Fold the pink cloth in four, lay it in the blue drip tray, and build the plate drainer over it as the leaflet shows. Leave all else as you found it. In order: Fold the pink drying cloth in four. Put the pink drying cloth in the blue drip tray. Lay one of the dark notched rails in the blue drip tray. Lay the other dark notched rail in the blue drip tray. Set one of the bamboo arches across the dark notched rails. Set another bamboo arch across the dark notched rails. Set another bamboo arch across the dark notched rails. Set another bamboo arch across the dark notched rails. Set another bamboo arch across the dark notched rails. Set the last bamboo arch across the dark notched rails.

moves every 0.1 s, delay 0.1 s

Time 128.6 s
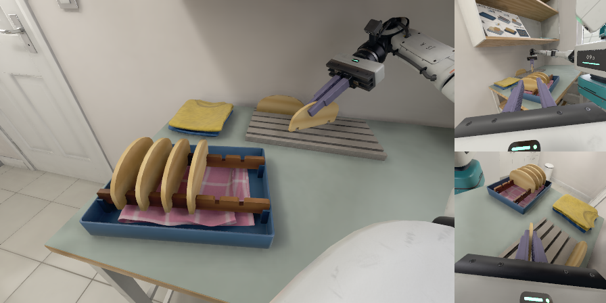C538 R552557364430564468456497590008e608533313 L404537287587501549549500413035e378527188 E463538

R473493453498487501500
R473493453498488500500
R472493454498488500500
R471493455498486501500
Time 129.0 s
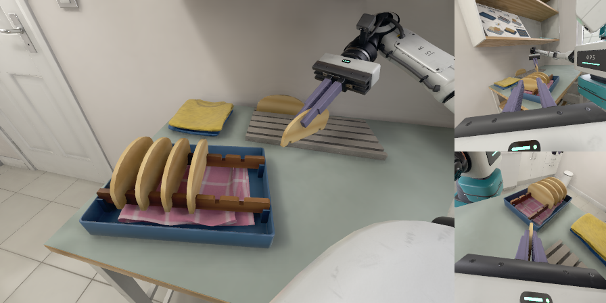C538 R540554344438564455440499580008e611538310 L404537288587501549549500413035e378527188 E463538

R470493456498485501500
R468493458499485500500
R467493461499484500500
R467494466499483500500e482475516
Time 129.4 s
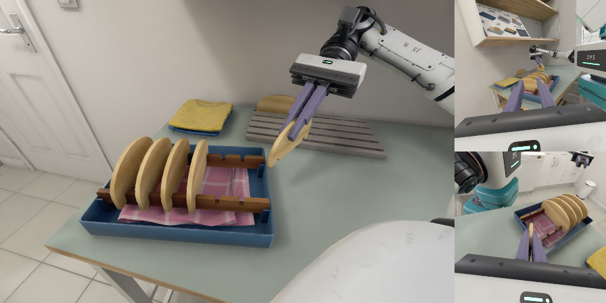C538 R526551325450563441423499564008e608533313 L404537288587501549549500413035e378527188 E463538

R467495472499482500500e476470519
R468495478500482500500e469469521
R469497484501482500500e463470521
R470497489501483500500e459472520
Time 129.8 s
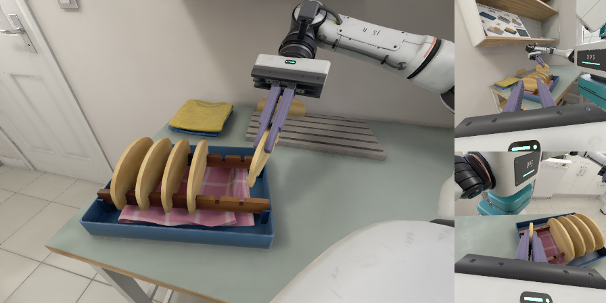C538 R512550315469564430408500540008e595520322 L404537288587501549549500413035e378527188 E463538

R470497491501483500500e455475518
R472498492501483500500
R474500493501484500500
R480505495501488500500
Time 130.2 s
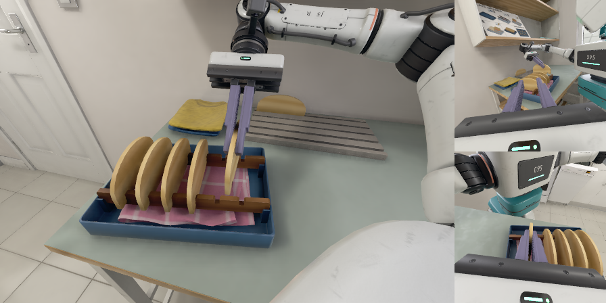C538 R500549311489565425401500514008e575511329 L404537288587501549549500413035e378527188 E463538

R489512497501493500500
R495513499
hold
R500501500500500500500
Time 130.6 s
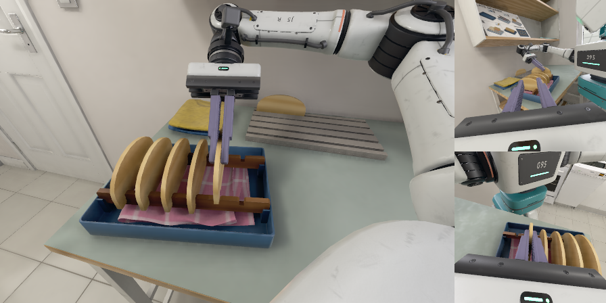C538 R497553310494566425400500508008e569511331 L404537287587501549549500413035e378527188 E463538

hold
hold
R500505500
R499510499
R499512499
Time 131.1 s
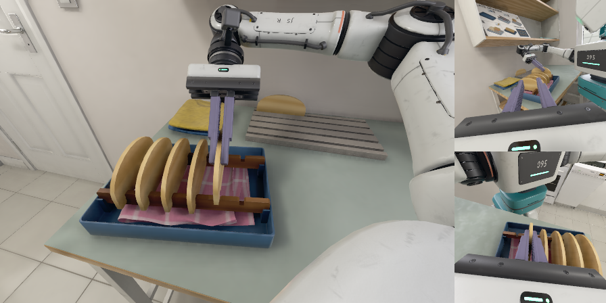C538 R497554310494566425400500508008e569512331 L404537288587501549549500413035e378527188 E463538

R500512500e500501501
R500512501
R500511500
R500507500
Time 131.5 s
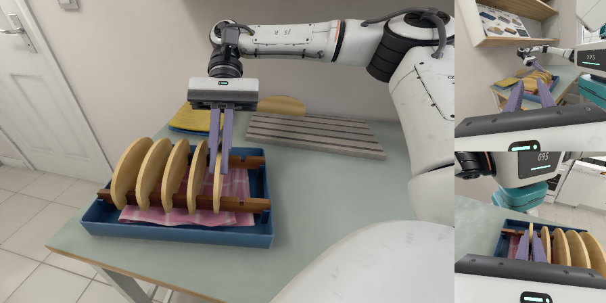C538 R496560310494566425400500508008e569514332 L404537288587501549549500413035e378527188 E463538

hold
hold
R500500500
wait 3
R500500500500500500516
hold
hold
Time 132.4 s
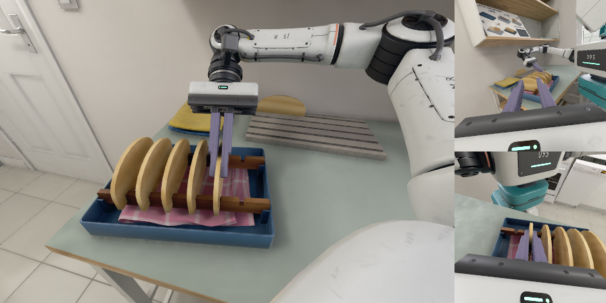C538 R496561310494565425400500508008e569514332 L404537288587501549549500413035e378527188 E463538

hold
R500499500
R500490500
R500479500
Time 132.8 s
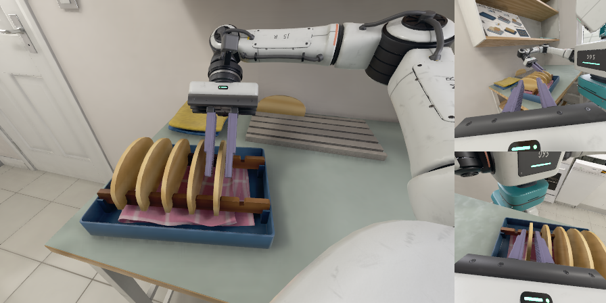C538 R496560310494565425400500508024e569513332 L404537287587501549549500413035e378527188 E463538

R500471496499502501500
R501469490498505501500
R502478486495509502500e522498492
R504490487493513504500
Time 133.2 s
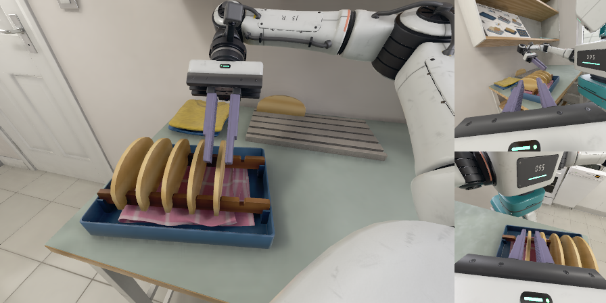C538 R497548307489564424401499513024e575511329 L404537287587501549549500413035e378527188 E463538

R508498501494516503500
R513500519496518502500
R516501532498518501500
R518501538498517501500
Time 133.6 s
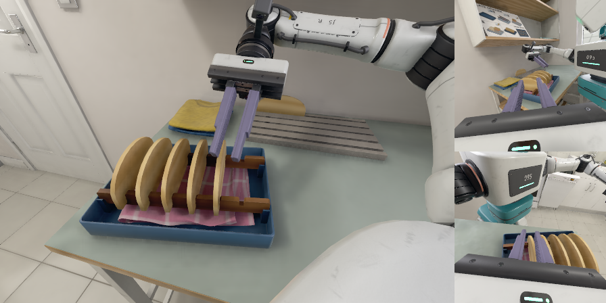C538 R501547311467557425408497538024e590518325 L404537287587501549549500413035e378527188 E463538

R519501542499517500500
R519501545499518500500e517509491
R519501547500518500500
R520502548500517499500
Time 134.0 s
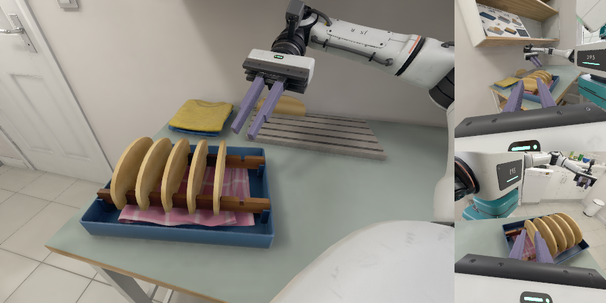C538 R509547330447555435421497562024e598524321 L404537288587501549549500413035e378527188 E463538

R520502549500517499500
R520502550500517500500
R520502550500518500500
R520502550500518499500
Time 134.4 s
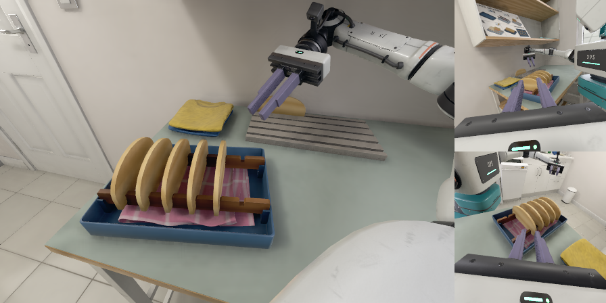C538 R518548352432555451440498580024e600526320 L404538288587501549549500413035e378527188 E463538

R519502550500518499500e496495502
R519503549500518499500
R518503548500518499500
R517504547500518499500
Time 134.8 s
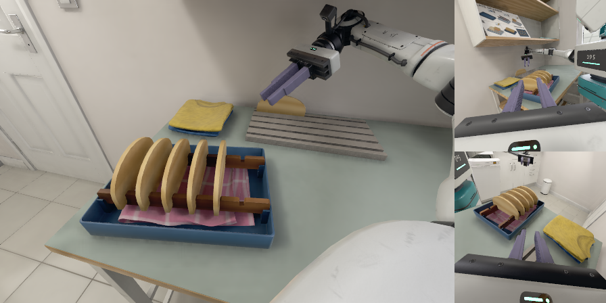C538 R528549373422555471464499593024e597525322 L404537288587501549549500413035e378527188 E463538

R515504545501518499500
R514505543501518499500
R512506540500518499500
R509508536500518499500
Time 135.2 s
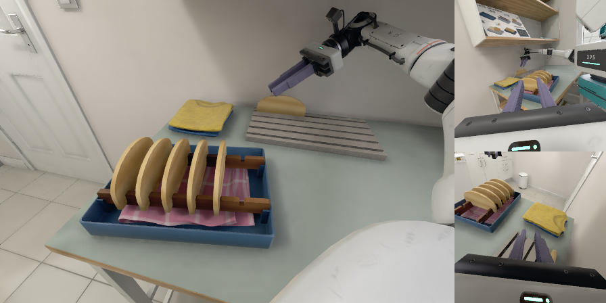C538 R535551393418556493491500600024e594525324 L404537288587501549549500413035e378527188 E463538

R507508533500518499500
R507508530500518499500
R506507524500515499500
R505505517500510499500
